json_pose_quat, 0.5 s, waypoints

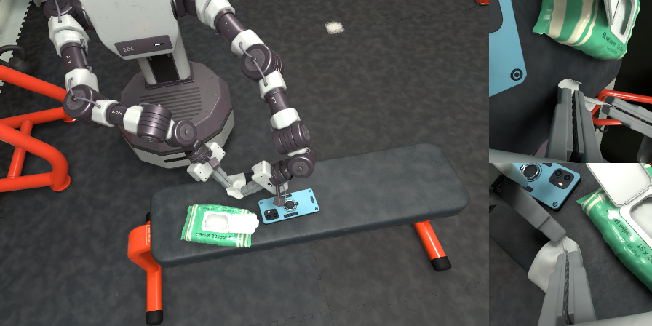R 625 209 439, 38 47 -79, 77 -64 0, 1. L 640 240 410, -5 -78 -62, -22 -60 77, 2. Camera 1094 235 1301, -53 3 -85, 16 98 -7
{"right": {"position": [0.625, 0.209, 0.439], "rotation": [0.138, -0.857, -0.403, -0.289], "gripper": 0.001}, "left": {"position": [0.640, 0.240, 0.410], "rotation": [0.434, 0.894, -0.110, 0.027], "gripper": 0.002}}

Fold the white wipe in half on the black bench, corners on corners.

{"right": {"position": [0.629, 0.211, 0.434], "rotation": [0.127, -0.869, -0.388, -0.279], "gripper": 0.000}, "left": {"position": [0.644, 0.240, 0.402], "rotation": [0.421, 0.903, -0.082, 0.009], "gripper": 0.001}}
